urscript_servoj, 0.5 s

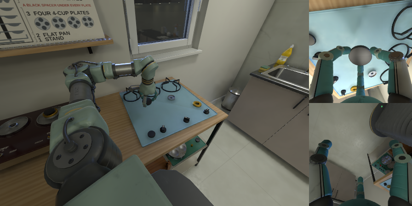R joints 122 65 -89 121 -114 139 98, 345 -319 303, 0 0 -100, 0 100 0, 142, tips 0 -82 147, 71 41 147, -71 41 147. L joints 98 84 -96 113 -138 116 89, 383 511 124, 6 19 -98, -16 97 18, 54, tips 0 34 146, 30 -17 146, -31 -18 146. Torso joints 375. Base. Head 50 40. Camera 78 67 560, 48 59 -65, 77 -64 0
servoj([2.1377, 1.1287, -1.5451, 2.1095, -1.9984, 2.4287, 1.7081]) # right
rq_move(0) # right
set_thumb([0.000, -0.082, 0.147]) # right
set_index([0.071, 0.041, 0.147]) # right
set_middle([-0.071, 0.041, 0.147]) # right
servoj([1.7154, 1.4593, -1.6686, 1.9739, -2.4051, 2.0198, 1.5572]) # left
rq_move(158) # left
set_thumb([0.000, 0.034, 0.146]) # left
set_index([0.030, -0.017, 0.146]) # left
set_middle([-0.031, -0.018, 0.146]) # left
set_torso([0.375])
set_base([0.000, 0.000, 0.0000])
set_head([0.8810, 0.6999])

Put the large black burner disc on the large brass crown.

servoj([1.7282, 1.4861, -1.6623, 1.9612, -2.4337, 2.0515, 1.5176]) # left
rq_move(185) # left
set_thumb([0.000, 0.022, 0.142]) # left
set_index([0.013, -0.007, 0.140]) # left
set_middle([-0.013, -0.007, 0.140]) # left
set_base([0.000, 0.000, -0.0001])
